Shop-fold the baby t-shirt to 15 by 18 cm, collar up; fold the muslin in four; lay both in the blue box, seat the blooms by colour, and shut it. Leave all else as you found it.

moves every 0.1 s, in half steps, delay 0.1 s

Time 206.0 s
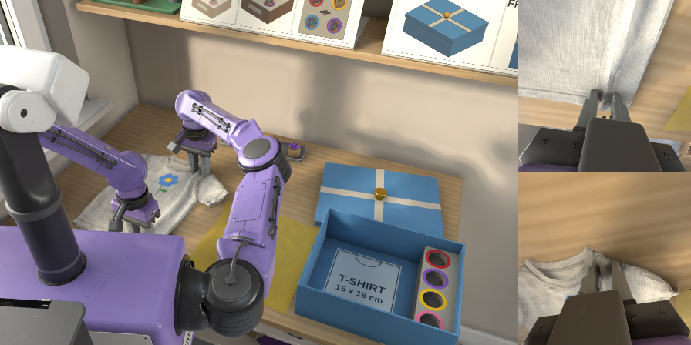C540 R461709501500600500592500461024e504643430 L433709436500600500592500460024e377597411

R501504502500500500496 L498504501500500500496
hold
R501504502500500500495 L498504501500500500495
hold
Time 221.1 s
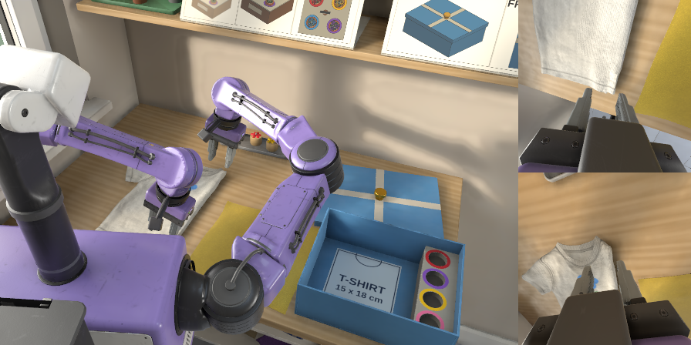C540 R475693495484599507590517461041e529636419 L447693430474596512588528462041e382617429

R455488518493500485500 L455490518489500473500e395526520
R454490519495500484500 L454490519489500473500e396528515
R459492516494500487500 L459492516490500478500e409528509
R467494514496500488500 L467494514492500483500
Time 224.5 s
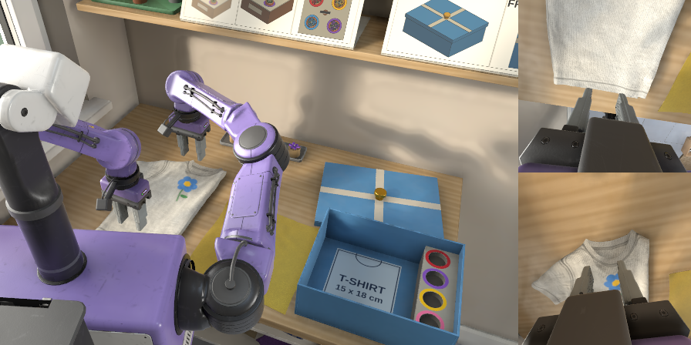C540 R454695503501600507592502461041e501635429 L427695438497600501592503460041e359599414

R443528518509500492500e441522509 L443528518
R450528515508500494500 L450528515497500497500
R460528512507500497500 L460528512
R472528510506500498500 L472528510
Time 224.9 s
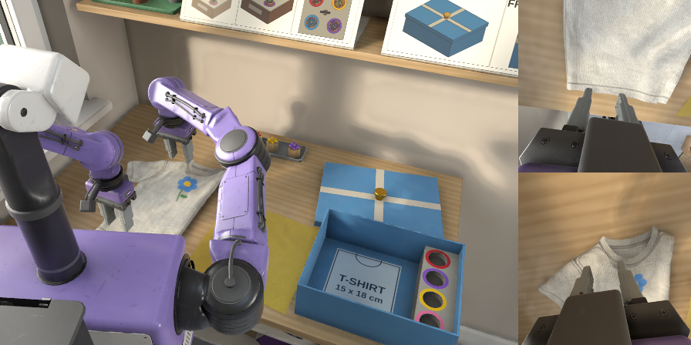C540 R446699505505599511592500461041e492638431 L419699440500600500592500460041e351601414

R481528508506500498500 L481528508
R485528507 L487528506e492514512
R488526504 L488526504
R493526503502500499500 L490526503
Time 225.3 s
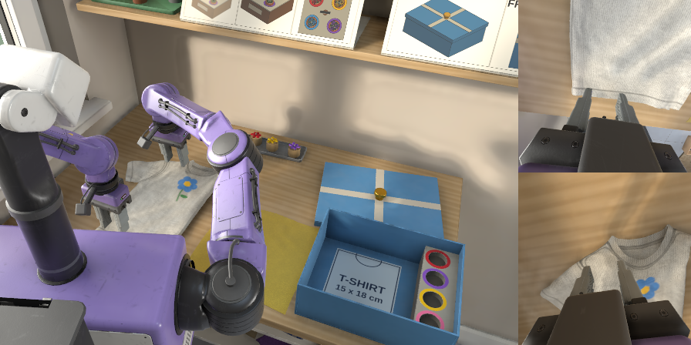C540 R444703506506599513592500461041e489641431 L416703442500600500592500460041e350603416

R494524502502500499500 L494524502
R496520501 L497522500
R498518501 L500518500
R500516500 L500516500
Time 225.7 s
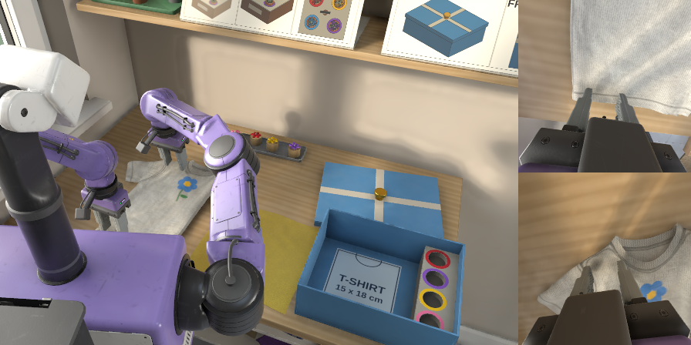C540 R443707507506599514592500461041e488642431 L415707442500600500592500460041e350605417

R500514500 L500514500
R500510500 L500512500
R500508500500500500497 L500510500500498500497
R500506500500500500496 L500506500500498500509
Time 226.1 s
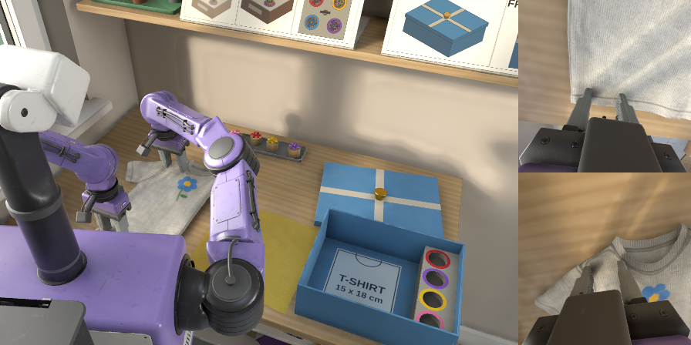C540 R443708507506599514592500460038e488643431 L415709442500600500592500460038e351605418

hold
R500506500500500500503 L498504501500500500500
hold
hold
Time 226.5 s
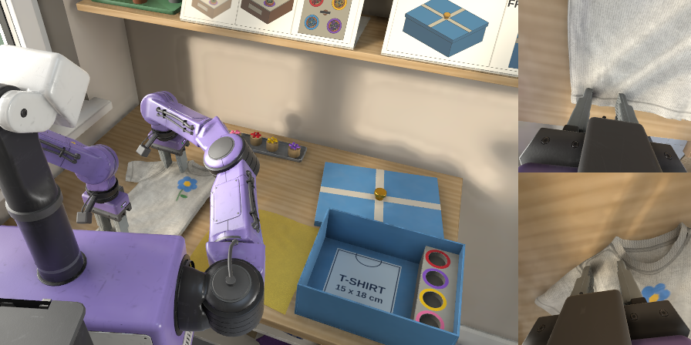C540 R443708507506599514592500460040e488643431 L415709442500600500592500461040e351605418

hold
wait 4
R500506500500500500495 L500504500500500500496
hold
hold
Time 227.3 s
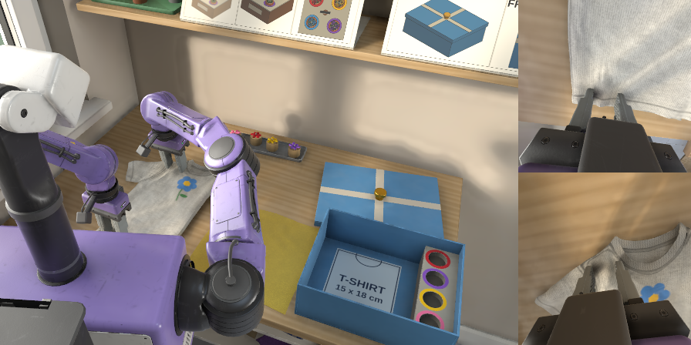C540 R443708506506599515592500460035e488643431 L415709442500600500592500461036e351605418

hold
R501506502500500500495 L500504500500500500495
hold
R501506502499500498496 L498504501500500500495
hold
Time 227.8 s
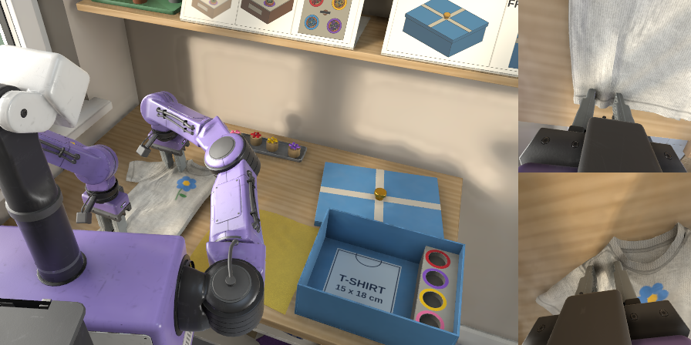C540 R443708507506599515592500460030e489643431 L415709442500600500592500461031e351605418

hold
hold
hold
R500506500500500500495 L498504501500500500496
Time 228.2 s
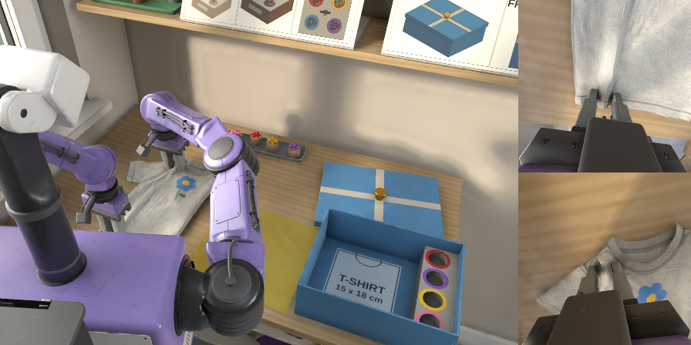C540 R443708507507599514592500460027e488643431 L415709442500600500592500461026e351605418

hold
R500506500500500500495 L500504500500500500495
hold
hold
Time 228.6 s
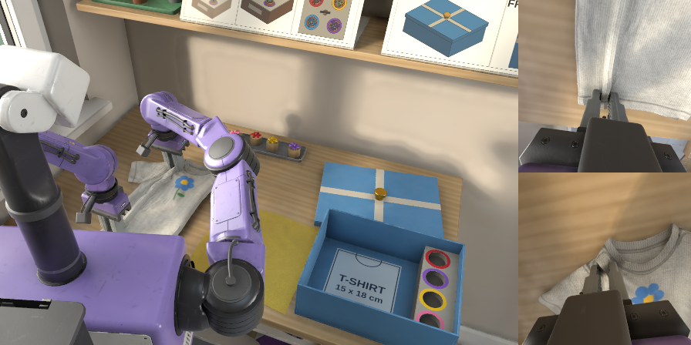C540 R443708506506599515592500460017e488643431 L415709442500600501592500461017e351605418

R501506502500500500496 L500504500498500501495
hold
hold
hold
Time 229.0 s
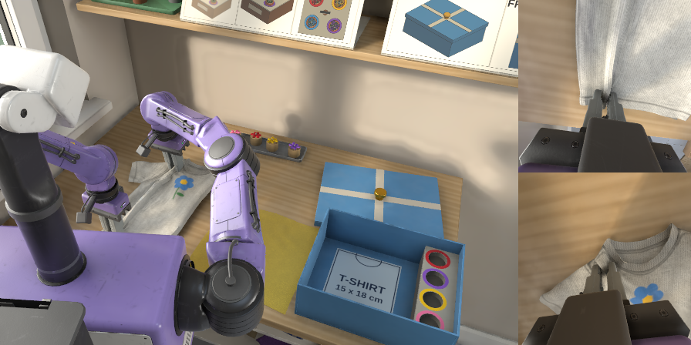C540 R443708506506599515592500460013e488643431 L415709442500600500592500461013e351605418

hold
R500506500500500500496 L498504501500500500497
L498504501500500500505
hold
hold
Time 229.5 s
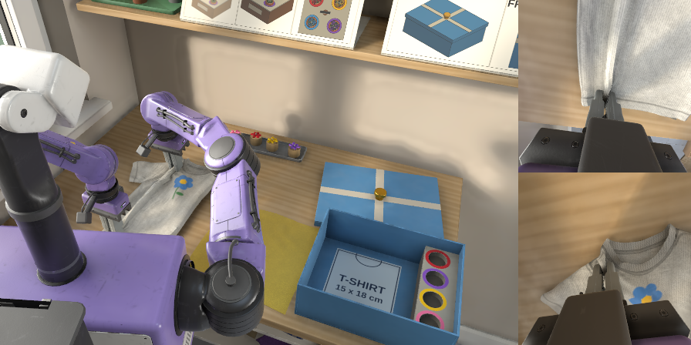C540 R443708506506599515592500460009e488643431 L415709442500600500592500461008e351605418

R501506502499500498495 L500504500500500500490
hold
hold
hold
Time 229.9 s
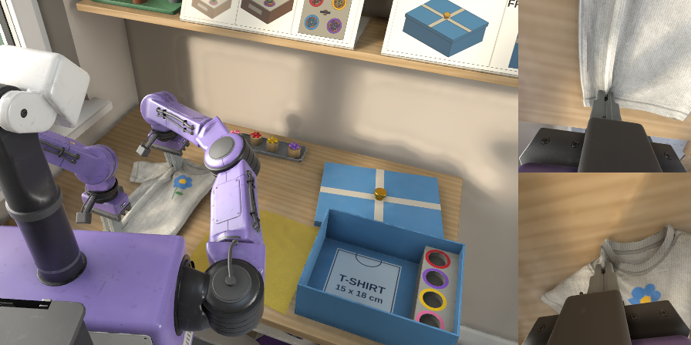C540 R443708506507599514592500460004e488643431 L415709442500600500592500461003e351605418

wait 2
R501502502 L501500502
R503496500 L503496500
R504488499502500499500 L503486500499500498500
R506478498 L506478498
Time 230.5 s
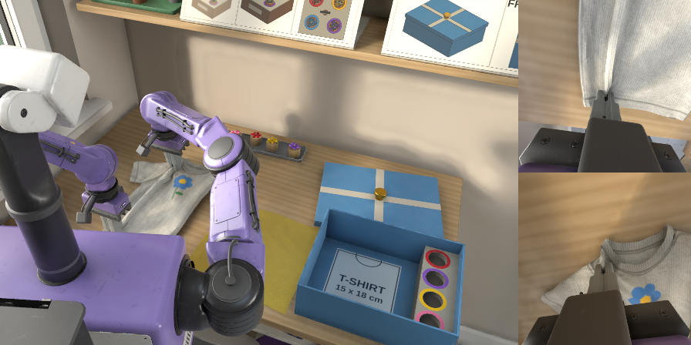C540 R443708507507599514592499460004e488642431 L415708442500600500592500461003e351605418

R507468497502500496500 L507468497497500497500
R507462497502500496500 L509462495499500496500e483496488
R509462495502500493500 L509458495
R510460497502500493500 L509458495499500496500
